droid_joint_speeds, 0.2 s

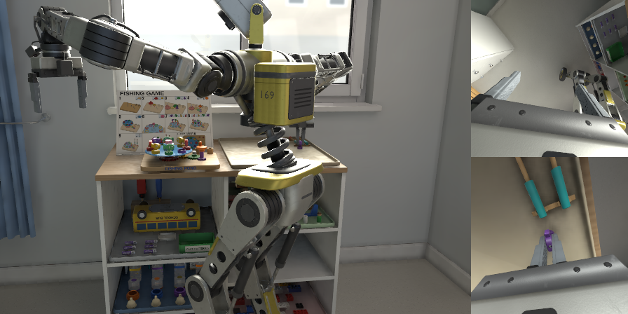R joints 63 100 -96 81 -79 58 29, 239 -633 797, 0 0 -100, -78 -62 0, 11. L joints 31 105 -16 108 107 -101 13, 309 465 1060, 0 0 -100, 0 -100 0, 110. Torso joints 385. Base. Camera -706 1015 1197, 61 -76 -24, -78 -63 1

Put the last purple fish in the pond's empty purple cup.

[0.01, 0.03, 0.05, 0.04, -0.02, 0.05, 0.02, 1.00, 0.00, 0.00, -0.01, 0.00, 0.00, 0.00, 0.00, 0.00, 0.000, 0.000, 0.000, 0.00]
